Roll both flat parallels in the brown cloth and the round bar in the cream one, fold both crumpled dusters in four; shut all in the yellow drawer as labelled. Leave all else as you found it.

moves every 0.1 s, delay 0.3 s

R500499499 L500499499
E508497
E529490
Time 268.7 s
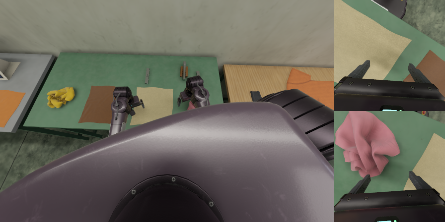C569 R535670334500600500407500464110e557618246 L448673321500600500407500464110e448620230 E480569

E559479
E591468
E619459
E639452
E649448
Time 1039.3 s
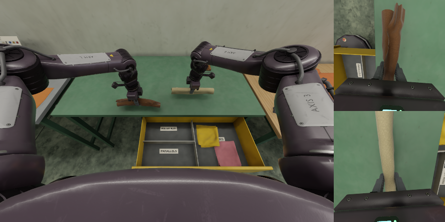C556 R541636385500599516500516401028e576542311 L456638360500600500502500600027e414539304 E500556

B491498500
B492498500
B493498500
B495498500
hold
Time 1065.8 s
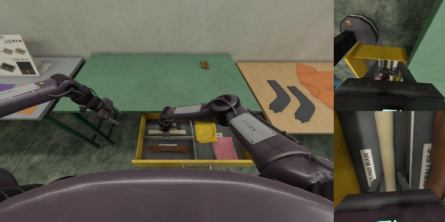C556 R500696337500599515501515401043e555579308 L432640333542591501499500600059e378547268 E500556

R501486498
R500485498
R501483498
R501481498e502488505
R501478498
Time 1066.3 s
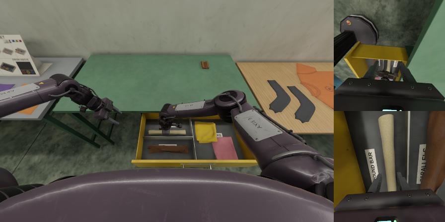C556 R500689337500599516501516401043e558575310 L432640333542591500499500600059e378547268 E500556

R501476497
R501474497
R501474497
R501474496
R501475495
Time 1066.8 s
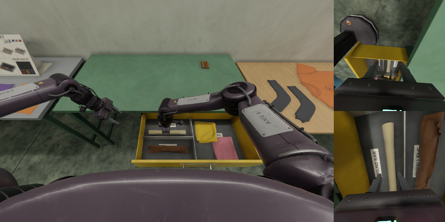C556 R500676336500599516501516401043e562567312 L432639333542591500499500600059e378546268 E500556

R503475495501500500500
R507477494e507484502
R512477492501500500500e511484501
R517477490502500500500
R521477488502500500500
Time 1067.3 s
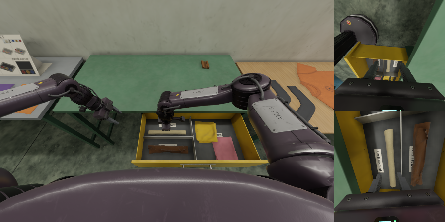C556 R502661333500599517501517401043e567560313 L432639333542591500499500600059e378547268 E500556

R524477487502500500500
R527478486503500500500
R530478485504500499500
R533478484504500499500
R532479485503500500500
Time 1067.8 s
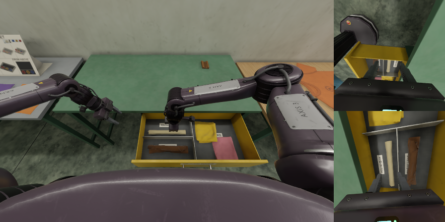C556 R515649327500598522501522402043e581552311 L432639333542591500499500600059e377546268 E500556

R519488490502500500500e517490492
R506496496
hold
hold
R501500499
